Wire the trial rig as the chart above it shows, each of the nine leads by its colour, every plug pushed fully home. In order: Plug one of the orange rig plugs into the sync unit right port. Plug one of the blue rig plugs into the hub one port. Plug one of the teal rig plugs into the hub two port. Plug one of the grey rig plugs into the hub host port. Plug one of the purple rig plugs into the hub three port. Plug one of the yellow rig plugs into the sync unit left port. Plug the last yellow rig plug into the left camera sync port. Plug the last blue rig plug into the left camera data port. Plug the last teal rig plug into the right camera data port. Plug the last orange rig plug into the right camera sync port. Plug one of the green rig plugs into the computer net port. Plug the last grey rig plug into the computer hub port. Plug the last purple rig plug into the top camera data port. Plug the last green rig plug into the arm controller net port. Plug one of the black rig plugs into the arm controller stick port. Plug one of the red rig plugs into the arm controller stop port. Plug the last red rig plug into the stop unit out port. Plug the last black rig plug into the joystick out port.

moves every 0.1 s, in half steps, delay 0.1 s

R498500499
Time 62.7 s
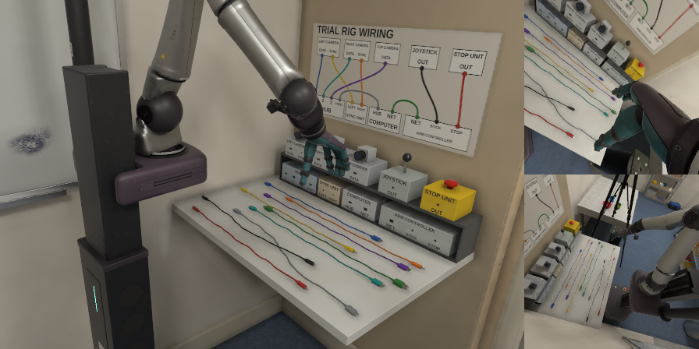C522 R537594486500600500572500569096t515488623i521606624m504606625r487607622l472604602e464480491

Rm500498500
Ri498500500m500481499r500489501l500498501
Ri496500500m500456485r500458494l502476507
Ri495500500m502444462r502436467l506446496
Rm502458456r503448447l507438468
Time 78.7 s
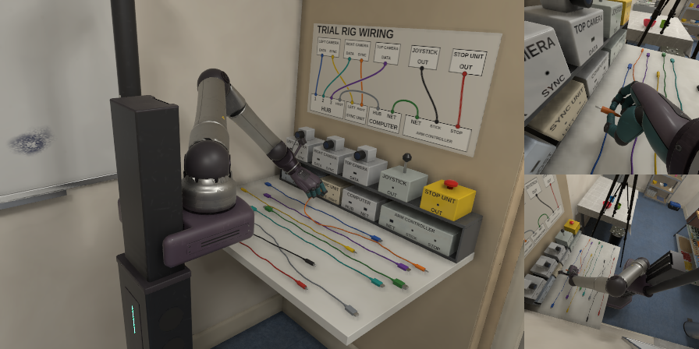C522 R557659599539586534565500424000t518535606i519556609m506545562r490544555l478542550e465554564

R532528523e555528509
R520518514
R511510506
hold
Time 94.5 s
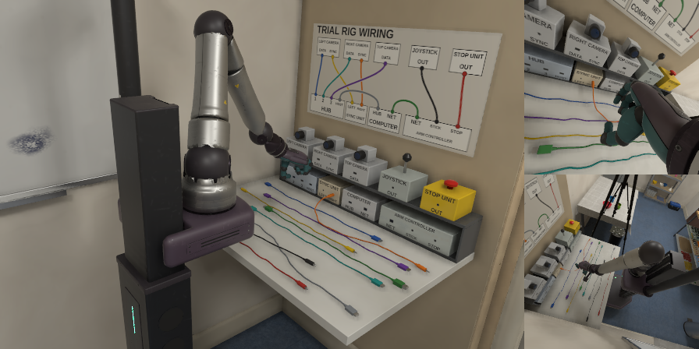C522 R532633579513597519594482527025t516519606i516575608m506543574r490541566l479539559e467513527

R507498514512518500500e515504509
R512496521520528500500e526506511
R516498523529540500500e538510514
R518498524535552501500e548512516
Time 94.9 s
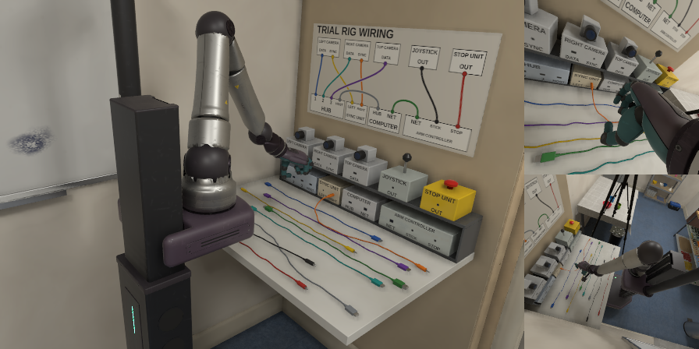C522 R533633581515596523596481519025t516519606i516575608m506543574r490541566l479539559e469514529

R515498519538564501500e558514515
R513500509540572504500e564516515
R505502497537576507500e569516510
R497504485533578509500e570518506
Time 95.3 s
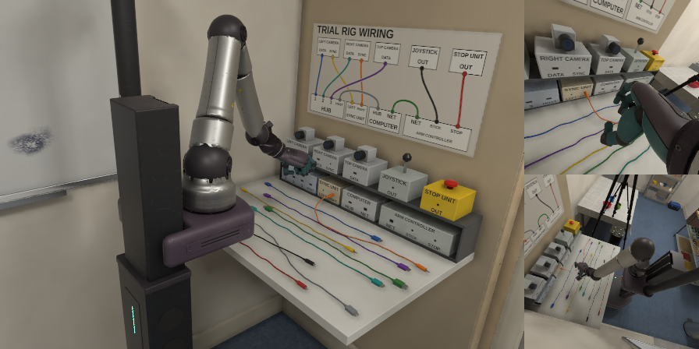C522 R536633585524590536597481484025t516519606i516575608m506543574r490541566l479539559e477516531

R488504477528578512500e569518501
R481502472522574512500e565516499
R478502469516564511500e560514497
R475500471512552511500e550512496
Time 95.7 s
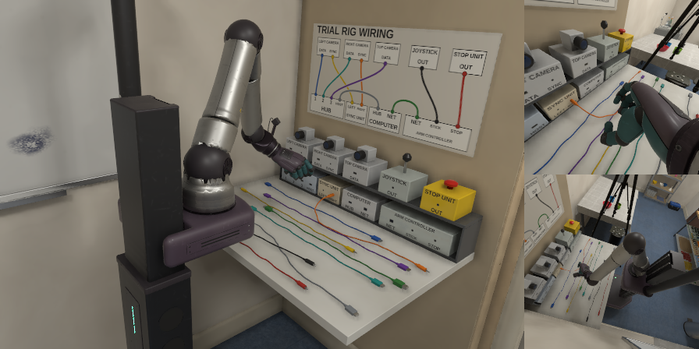C522 R536633583535585538582492443025t516519606i516575608m506543574r490541566l479539559e488518531

R480498476506540509500e538510495
R485498483505526507500e523506496
Re513504498
hold
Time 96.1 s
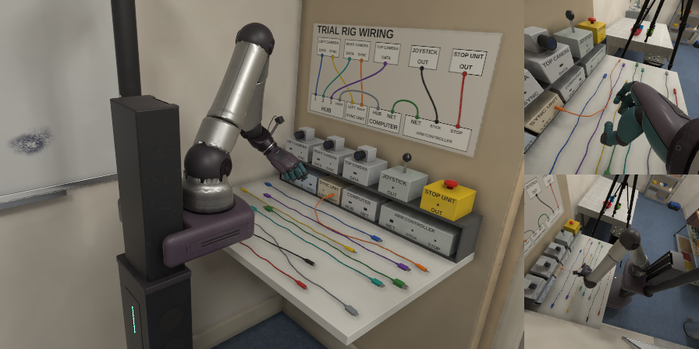C522 R533633579540586533565499424025t516519606i516575608m506543574r490541566l479539559e494520530

hold
hold
R499500504496492499500
R496500509494484499500
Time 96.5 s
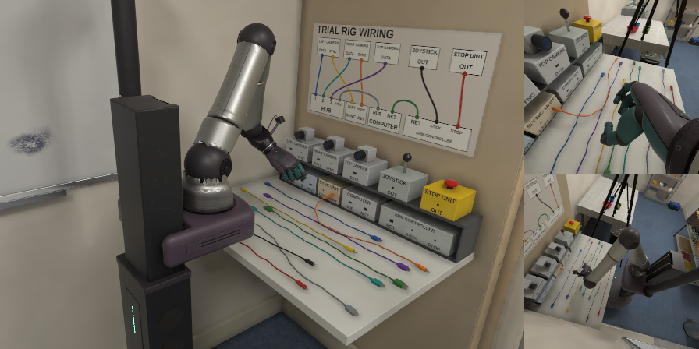C522 R532633579540586533563500422025t516519606i516575608m506543574r490541566l479539559e495520530

R495502515490472498500
R494502521486464497500
R493504525484458497500
R492504529482456498500
